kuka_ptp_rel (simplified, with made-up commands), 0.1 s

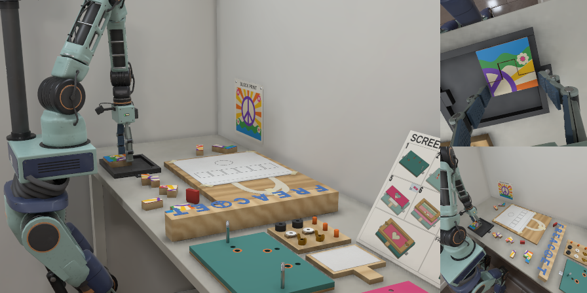R joints -19 27 29 131 -29 28 -108, 283 250 39, 1 0 -100, 0 100 0, 90. Torso joints 353. Base. Camera -283 -1800 586, 40 88 -24, 91 -42 -1

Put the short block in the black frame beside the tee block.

PTP_REL {A1 1.36, A2 -1.51, A3 1.13, A4 0.25, A5 1.63, A6 1.09, A7 -0.47}
